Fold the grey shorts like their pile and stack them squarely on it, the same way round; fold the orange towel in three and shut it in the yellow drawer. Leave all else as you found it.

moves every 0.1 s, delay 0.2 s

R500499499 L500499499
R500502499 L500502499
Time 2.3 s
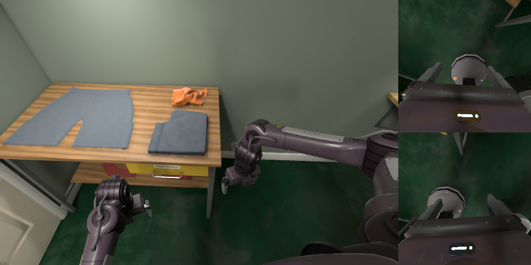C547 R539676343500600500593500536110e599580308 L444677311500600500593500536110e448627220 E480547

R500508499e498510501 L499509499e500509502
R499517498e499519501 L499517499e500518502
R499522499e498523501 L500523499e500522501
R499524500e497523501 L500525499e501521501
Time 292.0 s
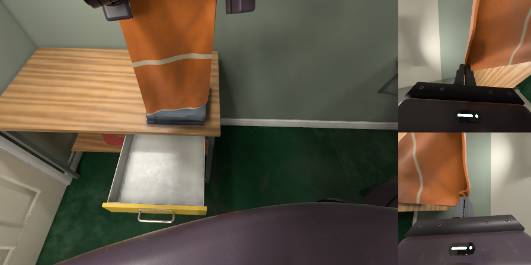C557 R507555393446542573488410543003e608525300 L455550379476544587511590458003e415501272 E486557

hold
hold
hold
hold
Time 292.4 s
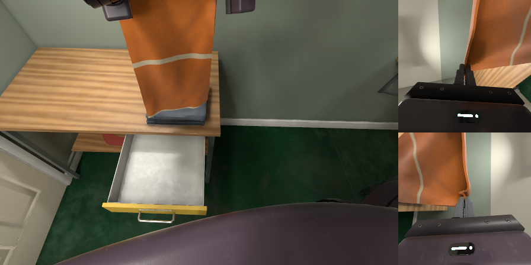C557 R507555393446542573488410543003e608525300 L455550379476544587511590458003e415501272 E486557

hold
B500502499
B501507498
B503514496
B505521494
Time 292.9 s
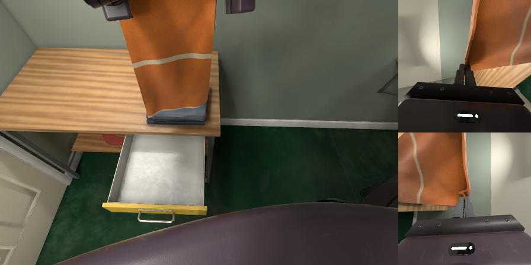C557 R507555393446542573488410543003e608525300 L455550379476544587511590458003e415501272 E486557

B506529492
B507535491
B508541489
B510546487
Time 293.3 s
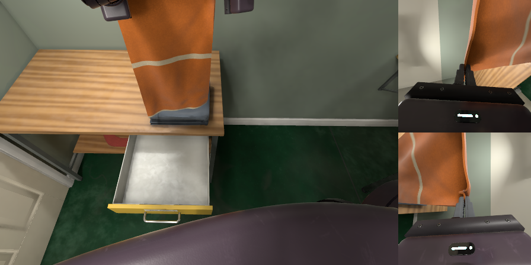C557 R506555393445542573488410543003e606525300 L454550379476543587511590458003e413501272 E486557

B511551485
B512556484
B512559483
B513562483
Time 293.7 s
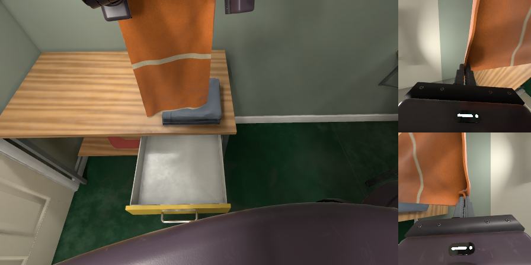C557 R507555393446542573488410543003e608525300 L454550379476543587511590458003e415501272 E486557

B514564482
B515566481
B514567481
B514567481
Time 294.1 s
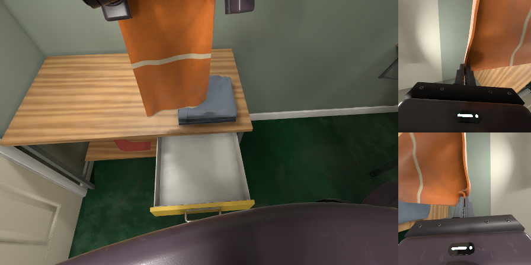C557 R507555393446542573488410543003e608525301 L454550379476543587511590458003e415501272 E486557

B514566482
B514564482
B513561483
B512558484
